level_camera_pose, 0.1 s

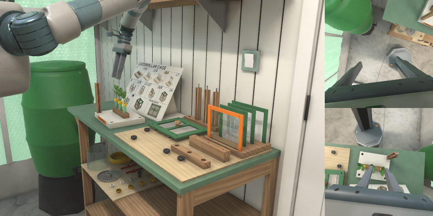R -234 229 1448, -24 96 -12, -51 -1 86, 45. L -771 118 1493, 0 100 0, 86 0 -52, 128. Base. Camera 456, 0 26 96, 100 0 0
R441557612476596488449499586045 L307529623500600500586500448128 B500500500

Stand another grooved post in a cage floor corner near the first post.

R460558607488599494448499585045
